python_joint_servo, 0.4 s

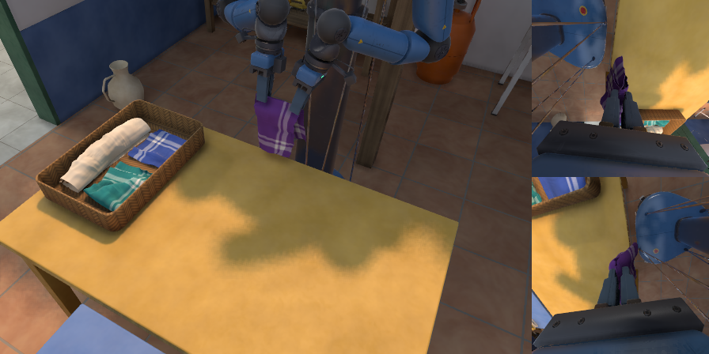R joints -51 -18 137 -8 -112 -43, 256 -47 191, 17 0 -98, -98 -1 -17, 10. L joints -39 -26 141 4 -98 -51, 257 52 189, 17 -24 -96, 98 1 18, 11. Torso joints 763. Base. Camera 1042 372 810, -61 -32 -72, -48 88 2
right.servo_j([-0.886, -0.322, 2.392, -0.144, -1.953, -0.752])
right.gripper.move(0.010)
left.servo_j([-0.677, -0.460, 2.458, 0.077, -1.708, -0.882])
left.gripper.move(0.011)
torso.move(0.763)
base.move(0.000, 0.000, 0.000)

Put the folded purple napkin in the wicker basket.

right.servo_j([-0.888, -0.320, 2.391, -0.144, -1.955, -0.751])
right.gripper.move(0.006)
left.servo_j([-0.675, -0.461, 2.458, 0.078, -1.707, -0.884])
left.gripper.move(0.005)
base.move(0.000, -0.102, 0.000)
